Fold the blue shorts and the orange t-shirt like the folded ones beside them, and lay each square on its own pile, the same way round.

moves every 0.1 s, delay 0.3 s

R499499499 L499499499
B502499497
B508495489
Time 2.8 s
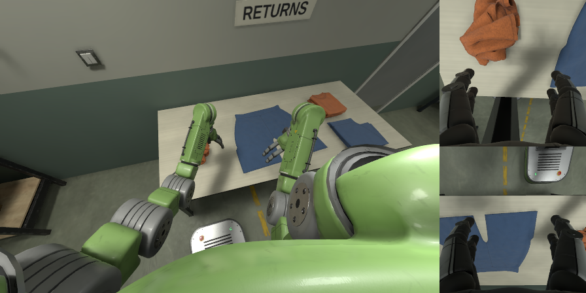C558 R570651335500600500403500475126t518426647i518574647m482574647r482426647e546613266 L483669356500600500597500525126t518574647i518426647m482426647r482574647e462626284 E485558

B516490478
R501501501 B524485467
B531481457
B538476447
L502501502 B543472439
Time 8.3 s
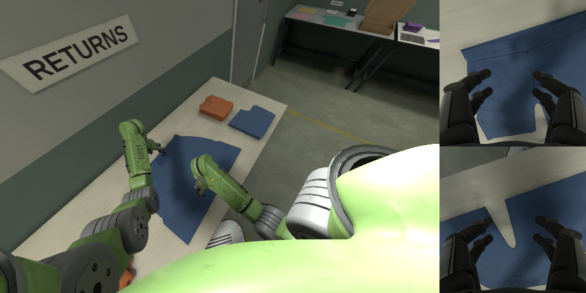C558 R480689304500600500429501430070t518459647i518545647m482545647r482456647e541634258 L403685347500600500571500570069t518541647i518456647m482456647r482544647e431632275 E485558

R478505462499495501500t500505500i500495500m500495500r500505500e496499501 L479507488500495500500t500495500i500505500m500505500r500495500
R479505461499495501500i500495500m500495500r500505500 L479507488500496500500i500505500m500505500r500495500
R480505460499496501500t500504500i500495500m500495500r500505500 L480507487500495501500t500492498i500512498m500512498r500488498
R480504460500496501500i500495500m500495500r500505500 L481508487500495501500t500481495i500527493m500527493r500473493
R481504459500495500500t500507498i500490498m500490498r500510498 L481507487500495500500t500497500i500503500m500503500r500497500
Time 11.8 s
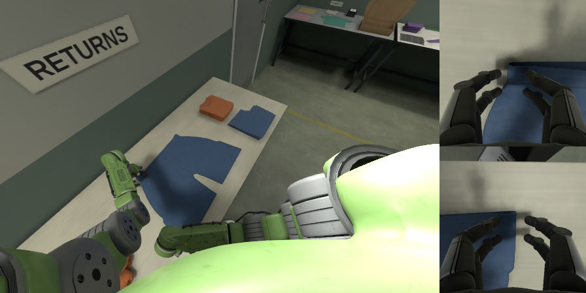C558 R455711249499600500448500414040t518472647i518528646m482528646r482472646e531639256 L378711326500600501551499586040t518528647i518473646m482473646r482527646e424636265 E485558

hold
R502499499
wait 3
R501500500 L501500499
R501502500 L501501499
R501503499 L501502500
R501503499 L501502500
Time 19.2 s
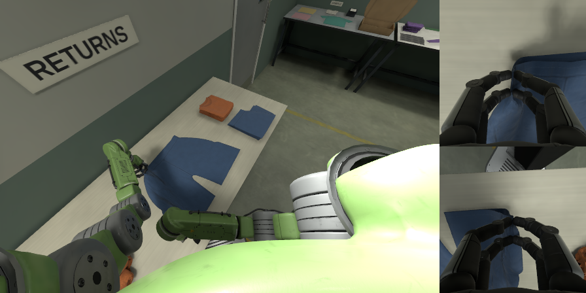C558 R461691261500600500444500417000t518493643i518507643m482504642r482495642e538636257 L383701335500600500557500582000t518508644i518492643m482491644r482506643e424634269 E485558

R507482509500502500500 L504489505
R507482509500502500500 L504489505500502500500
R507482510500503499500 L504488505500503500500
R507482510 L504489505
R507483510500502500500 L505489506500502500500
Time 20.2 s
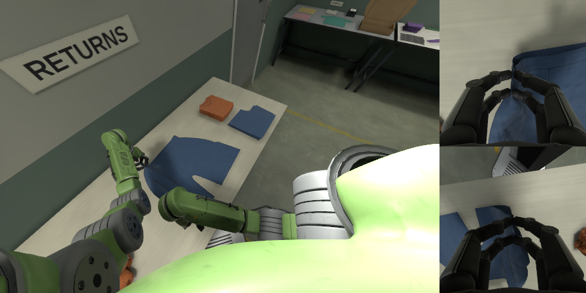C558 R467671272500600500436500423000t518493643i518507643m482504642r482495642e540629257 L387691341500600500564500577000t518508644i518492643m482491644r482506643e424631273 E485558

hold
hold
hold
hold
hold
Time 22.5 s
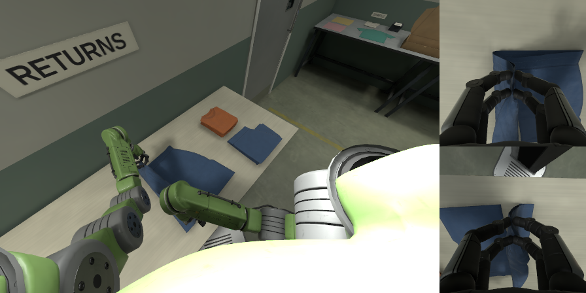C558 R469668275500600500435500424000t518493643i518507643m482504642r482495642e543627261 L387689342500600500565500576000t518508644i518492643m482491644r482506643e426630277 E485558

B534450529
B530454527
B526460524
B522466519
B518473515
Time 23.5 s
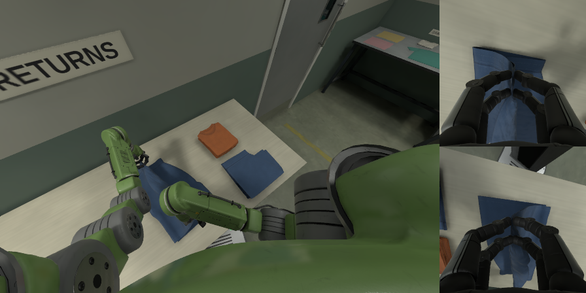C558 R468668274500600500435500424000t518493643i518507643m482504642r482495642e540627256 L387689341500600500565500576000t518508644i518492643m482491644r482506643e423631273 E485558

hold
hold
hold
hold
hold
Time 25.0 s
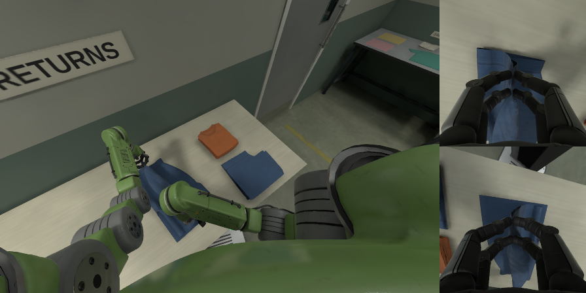C558 R469669274500600500435500424000t518493643i518507643m482504642r482495642e541628257 L387689342500600500565500576000t518508644i518492643m482491644r482506643e424631274 E485558

R501520499e500521500 L501519499e500521501
R501513499e499515500 L501512499e500517501
hold
R501500499
hold
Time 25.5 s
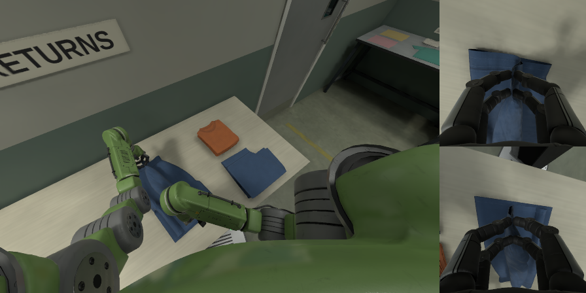C558 R469669274500600500435500424000t518493643i518507643m482504642r482495642e541628257 L387689342500600500565500576000t518508644i518492643m482491644r482506643e424631274 E485558

hold
hold
hold
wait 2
R508506505498502502500 L504500502498502503500
R514513510497503504500 L507501505496503506500
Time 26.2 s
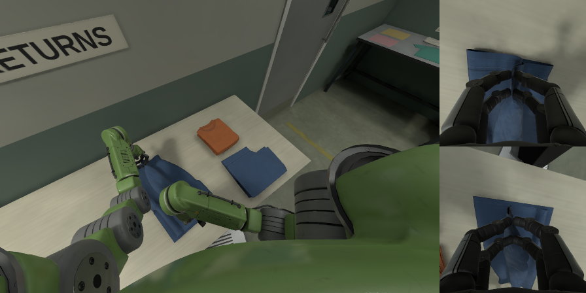C558 R469668274500600500435500424000t518493643i518507643m482504642r482495642e541627257 L387689342500600500565500576000t518508644i518492643m482491644r482506643e424630274 E485558

R517515512496504505500 L509502507495504507500
R517515512496504505500 L509502507494504507500
R516515511497504505500 L509503506494504507500m500538473
R514515510497504505500 L508503506495504506500
R513515509496504505500 L507503504495504506500
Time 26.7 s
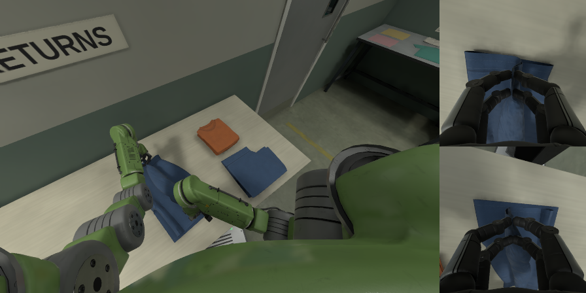C558 R474674279494600494432491428000t518493643i518507643m482504642r482495642e548631255 L390690345491599493569511572000t518508644i518492643m482491644r482506643e427629278 E485558

R512515509496504505500 L506503504495504507500
R512516508496504505500 L507504504495504507500
R511516507495504504500 L507504504495503507500
R511515506494503504500 L506504503495502506500
R510515506492502504500i500464474 L505504502495502506500
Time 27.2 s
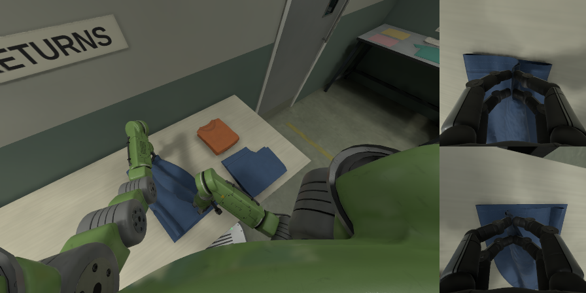C558 R481682284484598488428480434000t518493643i518507643m482504642r482495642e554634249 L393692347478596484571527565000t518508644i518492643m482491644r482506643e430626284 E485558

R509515506491502504500 L505504502495501506500
R508515506491502504500 L505504503495501507500
R508515505491502504500 L505505503495501506500
R508516504491502504500 L505505502495502506500
R506515504491502504500 L504506502495501506500
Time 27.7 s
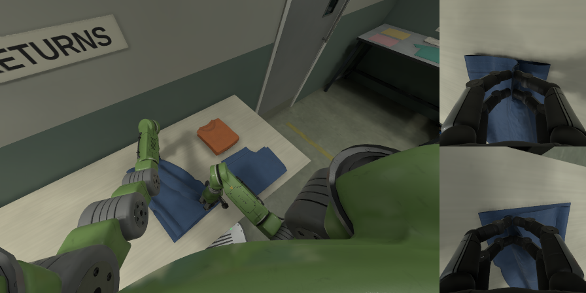C558 R485690288476594474427465441000t518493643i518508644m482504642r482495642e552636246 L395695349467591476569541560000t518508644i518492643m482491644r482506643e433620291 E485558

R505514503491502504500 L504505500496501506500
R504508501 L503501499e502474519
R502503500
R500500498500500500500 L501498497500500500500
hold
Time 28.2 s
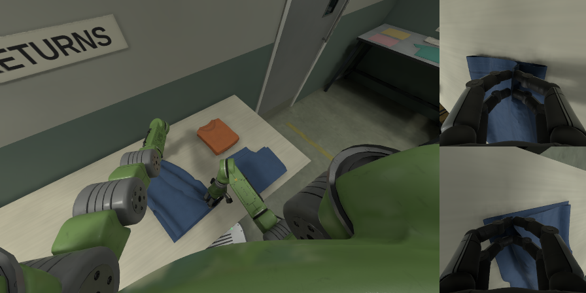C558 R488698289468587461428452450000t518493643i518508644m482504642r482495642e548637247 L397698350458585470566552555000t518508644i518492643m482490644r482506643e435607302 E485558

hold
hold
R501500500
hold
hold
hold
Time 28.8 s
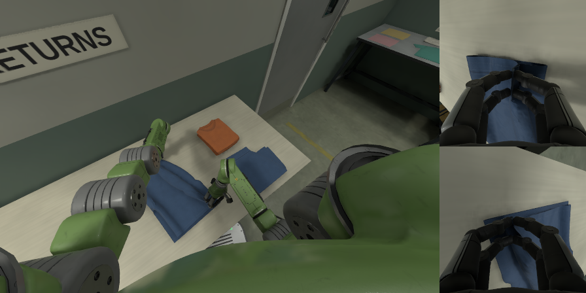C558 R488698289468587461428452450000t518493643i518508644m482504642r482495642e548638248 L397698350458585470566552555000t518508644i518492643m482490644r482506643e435606302 E485558

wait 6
R502501497
R503503495 L500499498
R503503496
hold
hold
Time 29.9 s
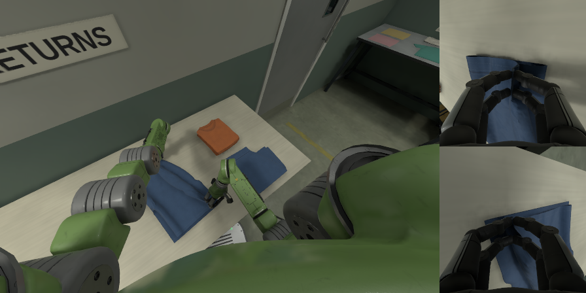C558 R488698289468587461428452450000t518493643i518508644m482504642r482495642e548638247 L397698350458585470566552554000t518508644i518492643m482490644r482506643e435606302 E485558

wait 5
Rt500521488i500466477m500470479r500531479 Lt500477487i500534478m500536476r500468479
Rt500517491i500472483m500475485r500525485 Lt500482491i500528485m500529483r500475485
Rt500515493i500474485m500478487r500523487 Lt500484492i500525487m500526485r500477487
Rt500510496i500481491m500485493r500516492 Lt500489495i500518491m500520490r500484492
Rt500499501i500496499m500500501r500501500 Lt500499500i500503499m500505498r500499500
Rt500490503i500509502m500512504r500489503 Lt500508502i500491502m500493501r500511503
Rt501489503i500511502m500513503r500488503 Lt500510502i500489503m500491502r500513504
Rt501490502i500512502 Lt500510502i500488503m500490502r500513504
Rt500496501i500506501 L501499498t500504500i500495501m500495501r500506501
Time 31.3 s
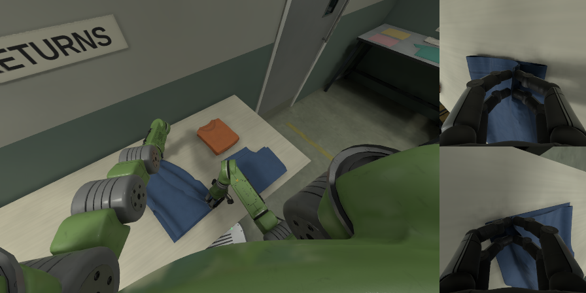C558 R489699288468587461428452450003t518490645i518509645m482507644r482492644e549638247 L397698350458585470566552555004t518510645i518491644m482490645r482508644e435606303 E485558

Rt500499500i500501500 Lm500499500r500501500e501503498
Rt500501500 Lt500499500
Ri500499500 Li500502499m500502499r500498499
Lt500495499i500508498m500508498r500492498
Lt500491497i500514495m500513495r500486495
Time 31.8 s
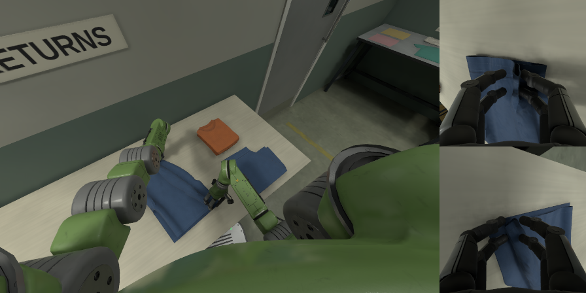C558 R489699288468587461428452450021t519481647i518519646m482518646r482483646e549637247 L397698350458585470566552554022t518519646i518481647m482481646r482519647e435606302 E485558

Li500513496m500512496
Li500506498m500506498r500494498
Lt500500501i500500501m500500501r500499501
Lt500501501i500498501m500499501r500501501
R502500499501500499500 L502499499501500499500t500502501i500497502m500498502r500502501
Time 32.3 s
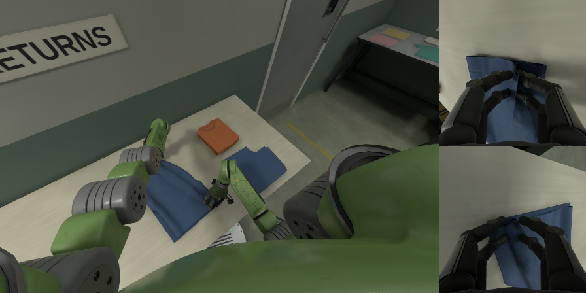C558 R489699288468587461428451450020t519482647i518518646m482518646r482483646e549637247 L397698350458585470566552554003t518512645i518492644m482491644r482509644e435606302 E485558

R505501501504500498500 L505500502503500496500r500502501
R508501502507499498500 L509501503505500493500t500501501i500497502m500498502
R509501503508499498500 L510501504506500492500t500501501m500498501r500502501
R509500503509500498500 L510500504506500492500
R510500504508500497500 L510500504506500492500r500501501
R510500505508499497500 L511500505506500492500e498508491
R510500505508499497500 L511500506506500492500e498506493
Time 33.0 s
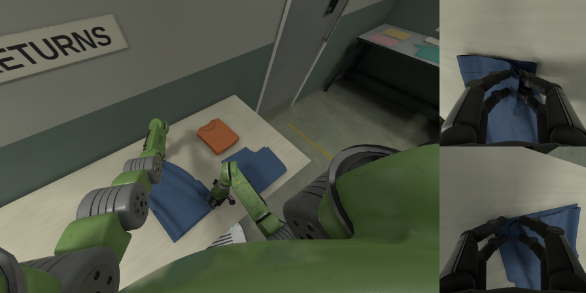C558 R492699290471591470427459445020t519482647i518518646m482518646r482483646e551637243 L401699352466591476570541558009t518514646i518489646m482488646r482511645e435616295 E485558

R510500505508499497500 L511500506506500492500e498505494
R511499507506500496500 L512499505505500493500e499504495
R512498507505500495500 L513498506505500494500e500502497
R512498509505500494500 L514498506504500494500t500504500i500494500m500495500r500505500e501501498
R512498508504500494500 L514497506504500494500r500506500e501502498
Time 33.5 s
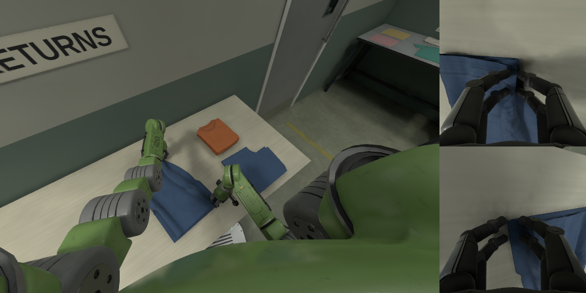C558 R498700293477596483426471439020t519482647i518518646m482518646r482483646e554635239 L407700356480597486575524561010t518514646i518488646m482487646r482512646e435620291 E485558

R508498505503500496500 L509498504503500496500e500502498
Le500501499
hold
hold
L500499499
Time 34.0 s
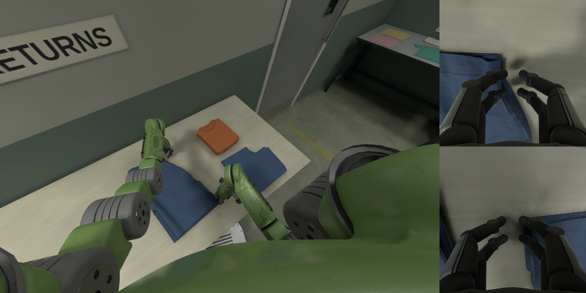C558 R503699298485598489424482438020t519482647i518518646m482518646r482483646e554635239 L413699359489599492577514562019t518518646i518483646m482483646r482517646e435622290 E485558

hold
hold
R499481504503495497500t500495500i500505500m500504500r500495500 L503484498502495498500t500505500i500495500m500495500r500505500
R497462509506491493500m500505500r500494500 L506468498505491495500
R495458512507489491500m500504500r500495500 L507464498506489493500
R495465513507489492500 L507470497505488493500t500502500i500497500m500497500
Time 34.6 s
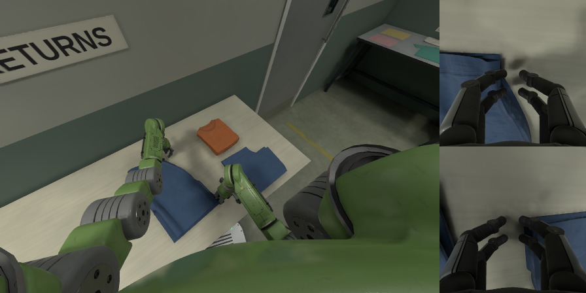C558 R503697298487599491425484436022t519481647i518519646m482519646r482482646e554635239 L413697359490599493575512565021t518519646i518482646m482482646r482519646e435622289 E485558

R495477516505487494500t500498500i500502500m500502500r500498500 L506479498503487496500t500502500i500497500m500497500r500502500
R495487519503486496500t500497500i500503500m500503500r500497500 L507487498502486498500t500503500i500497500m500496500r500503500
R495493521501485499500t500496500i500504500m500504500r500496500 L509491499501485499500t500504500i500496500m500496500r500504500
R495494523501485500500t500498500r500497500 L510492498500485499500
R496495525501484500500t500496500i500504500m500504500r500496500 L509492498500485499500t500504500i500496500m500496500r500504500
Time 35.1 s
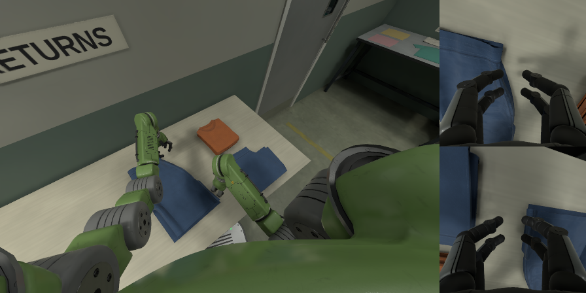C558 R501681307500600500441500420032t519476647i518524647m482524646r482476646e549631249 L417683359499600500559500580033t518524646i518476646m482476646r482524646e435627284 E485558

R495495527501484500500t500498500 L509493497500484500500
R494495528500485500500t500496500i500505500m500505500r500495500 L510494497499484500500t500504500i500496500m500496500r500504500
R494496530500485500500i500503500m500503500r500497500 L510494497499484500500
R494496533501484500500t500495500i500505500m500505500r500495500 L510495498500484500500t500504500i500495500m500496500r500505500
R494496535501484500500t500498500i500502500m500502500r500498500 L510496497500485500500i500497500r500503500
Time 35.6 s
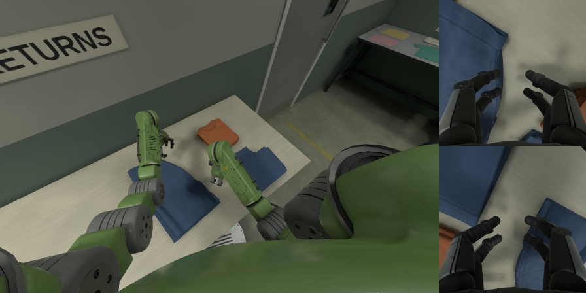C558 R498679321500600500466500406042t519471647i518529647m482529647r482471647e541630259 L422680358500600500534500594043t518530646i518471646m482471646r482529647e437627283 E485558

R493497537501484500500t500495500i500505500m500505500r500495500 L510495497500485500500t500505500i500495500m500495500r500505500
R493497539501484500500t500498500i500503500m500503500r500497500 L511495497500485500500t500503500i500497500m500497500r500503500
R493497541501485500500t500495500i500505500m500505500r500495500 L511497497500484500500t500505500i500495500m500495500r500505500
R492497543501485501500t500498500i500502500m500502500r500498500 L511497497500484500500t500502500i500497500m500497500r500503500
R492498545501485500500t500495500i500505500m500505500r500495500 L512497497500485499500t500505500i500495500m500495500r500505500
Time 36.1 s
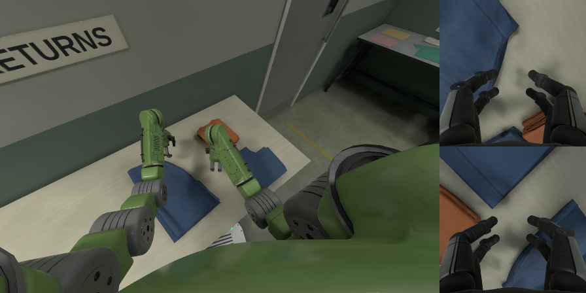C558 R494677340500600500495500400053t519465647i518535647m482535647r482465647e532627274 L428678357500600500506500600054t518535646i518465646m482465646r482535647e440628282 E485558

R492498547501484500500t500498500i500503500m500503500r500497500 L512498497500485500500t500502500i500497500m500497500r500503500
R492498549501484500500t500494500i500506500m500506500r500494500 L511499496500484500500t500505500i500495500m500495500r500505500
R492498547501486501500t500496500 L511499496500485500500m500496500r500504500
R495498530501491501500 L508499497500491500500
R498499510
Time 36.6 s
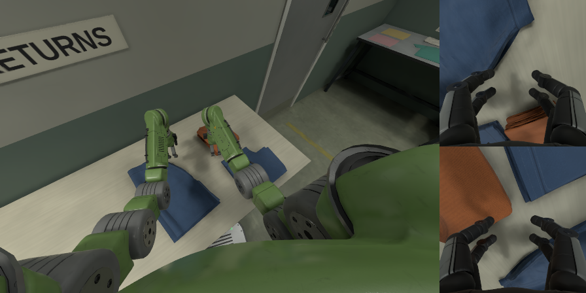C558 R490677365501600499524499403063t519460647i518540647m482540647r482460647e523619296 L433677356500600501476499597064t518540646i518460646m482460646r482540647e442630280 E485558

hold
hold
hold
hold
L499500500
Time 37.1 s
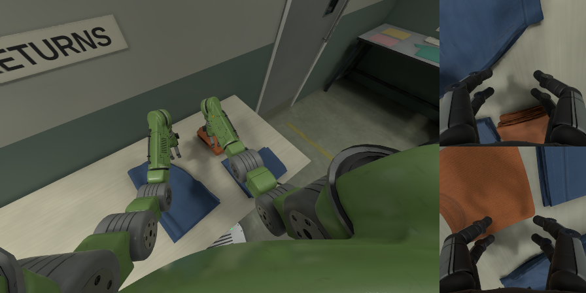C558 R489676373500600500531500405069t519457647i518543647m482543647r482457646e521616302 L436677355499600501469499595069t518543646i518458646m482457646r482543647e443630279 E485558

R499500499
hold
L500499498
hold
hold
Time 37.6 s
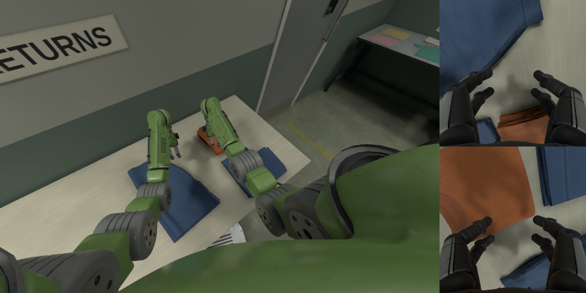C558 R489677373500600500531500405069t519457647i518543647m482543647r482457646e521616302 L435677355500600500469500595069t518543646i518458646m482457646r482543647e443630279 E485558

R501500499 B496500504
B486500516
B472500533
B458500549
B447500560
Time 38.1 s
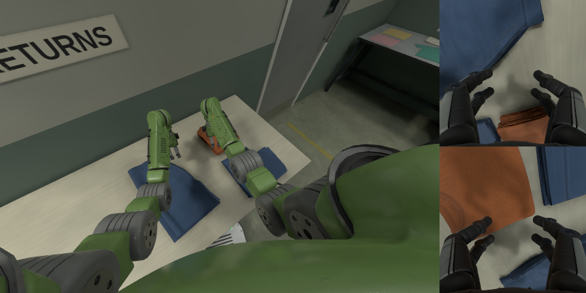C558 R489677372500600499531500405069t519457647i518543647m482543647r482457646e521616300 L435677354499600500469500595069t518543646i518458646m482457646r482543647e443630277 E485558

B441499567
L500498496 B441499568
B446499563
L502501504499500500500 B454499553
L502502506 B466499540
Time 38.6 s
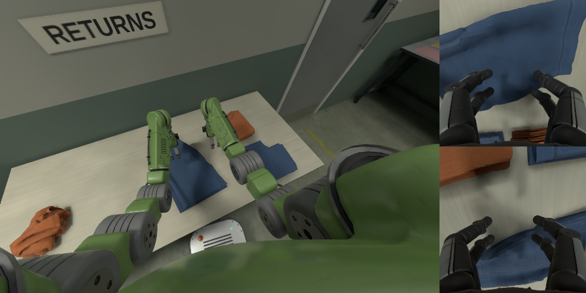C558 R489676373500600500531500405069t519457647i518543647m482543647r482457646e523616303 L436676355500600501469499595069t518543646i518458646m482457646r482543647e444631280 E485558

B481500523
hold
hold
hold
hold
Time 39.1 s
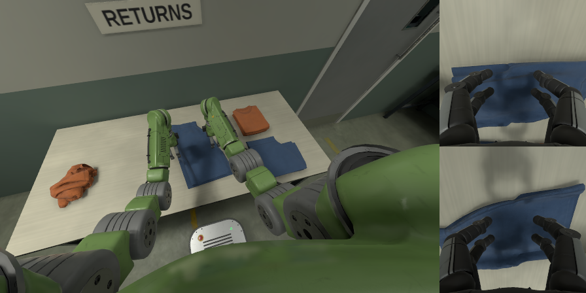C558 R488676374500600500531500405069t519457647i518543647m482543647r482457646e521616305 L435676357500600501469499595069t518543646i518458646m482457646r482543647e442630282 E485558

hold
hold
hold
hold
hold
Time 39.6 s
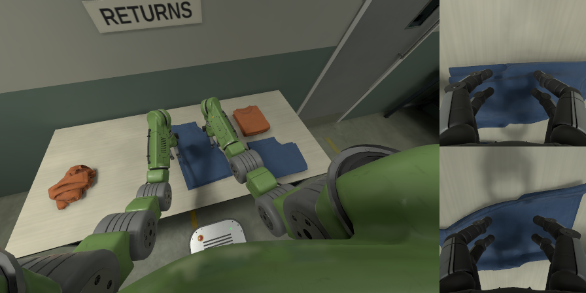C558 R489677373500600500531500405069t519457647i518543647m482543647r482457646e521616302 L435677355500600500469500595069t518543646i518458646m482457646r482543647e443630279 E485558

hold
R500509500 L502509501
R499518499 L505518501
R499522499 L506522501
R499522500 L505522502
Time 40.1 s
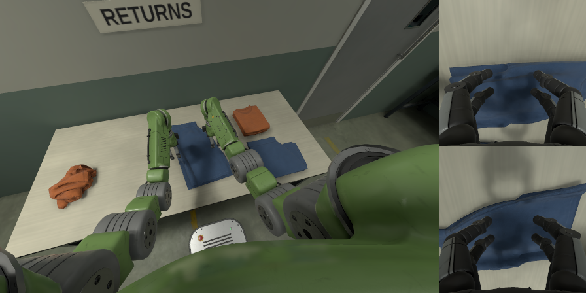C558 R489678373500600500531500405069t519457647i518543647m482543647r482457646e521616302 L435678355500600500469500595069t518543646i518458646m482457646r482543647e443630279 E485558

R499523500 L505522503
R499523500 L505523502
R500523500 L506523502
R499520500 L505521502
R500512500 L503512501
